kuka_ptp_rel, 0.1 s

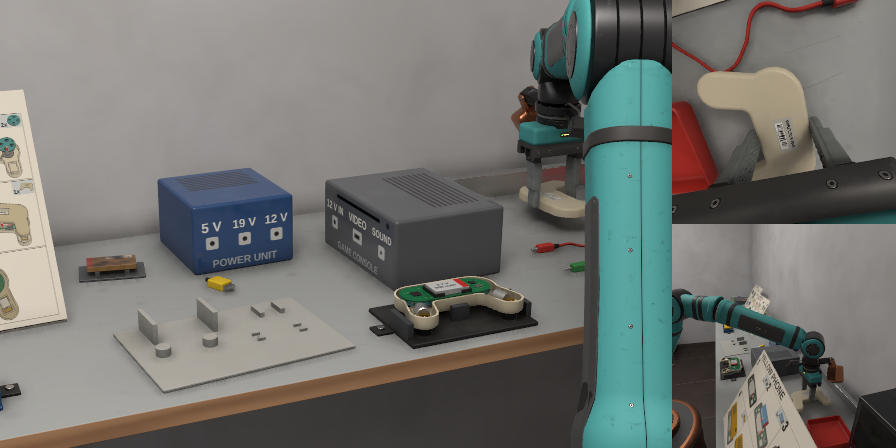R joints 27 23 83 0 75 -28, 784 -376 41, 0 0 -100, -2 100 0, 57. Camera -591 572 542, 87 -37 -32, -39 -92 1

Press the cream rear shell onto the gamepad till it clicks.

PTP_REL {A1 -0.64, A2 -1.00, A3 0.13, A4 0.03, A5 0.95, A6 3.43}
GRIP(52.3)
